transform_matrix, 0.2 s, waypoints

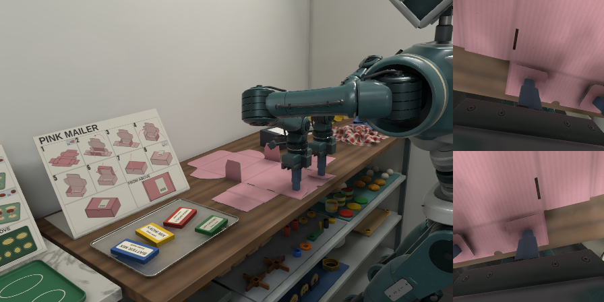R 386 -84 800, 0 -1 -100, -2 -100 1, 0. L 392 75 801, 0 1 -100, 0 -100 -1, 0. Base. Camera -241 1124 1340, 63 -71 -32, -76 -65 -4
right matrix: 1.000 -0.018 0.000 0.386 -0.018 -1.000 -0.006 -0.084 0.000 0.006 -1.000 0.800; gripper: 0.000
left matrix: 1.000 0.003 0.004 0.392 0.003 -1.000 0.012 0.075 0.004 -0.012 -1.000 0.801; gripper: 0.000
base: 0.000 0.000 0.000

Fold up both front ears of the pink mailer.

right matrix: 1.000 -0.017 -0.002 0.387 -0.017 -1.000 -0.001 -0.083 -0.002 0.001 -1.000 0.796; gripper: 0.001
left matrix: 1.000 0.001 -0.003 0.391 0.001 -1.000 0.002 0.073 -0.003 -0.002 -1.000 0.795; gripper: 0.001
